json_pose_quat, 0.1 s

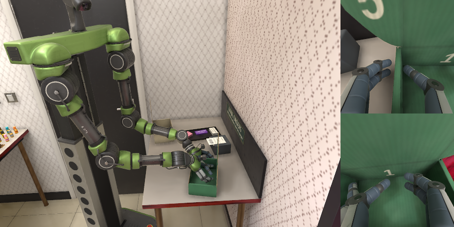R 612 105 919, 70 12 -70, 17 -99 -1, 30, tips 0 -24 145, 12 23 146, -12 23 146. L 592 239 904, 79 23 -57, 16 -97 -16, 25, tips 0 22 146, 12 -20 147, -12 -21 146. Base. Camera 809 -844 1797, -35 82 -45, 93 36 -6
{"right": {"position": [0.612, 0.105, 0.919], "rotation": [0.035, -0.920, -0.076, -0.383], "gripper": 0.030, "thumb": [0.000, -0.024, 0.145], "index": [0.012, 0.023, 0.146], "middle": [-0.012, 0.023, 0.146]}, "left": {"position": [0.592, 0.239, 0.904], "rotation": [0.109, -0.886, -0.038, -0.448], "gripper": 0.025, "thumb": [0.000, 0.022, 0.146], "index": [0.012, -0.020, 0.147], "middle": [-0.012, -0.021, 0.146]}, "base": [0.000, 0.000, 0.000]}

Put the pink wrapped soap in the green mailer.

{"right": {"position": [0.609, 0.104, 0.937], "index": [0.012, 0.022, 0.146]}, "left": {"position": [0.591, 0.239, 0.917], "gripper": 0.030, "thumb": [0.000, 0.026, 0.146], "index": [0.012, -0.024, 0.147], "middle": [-0.012, -0.025, 0.147]}}
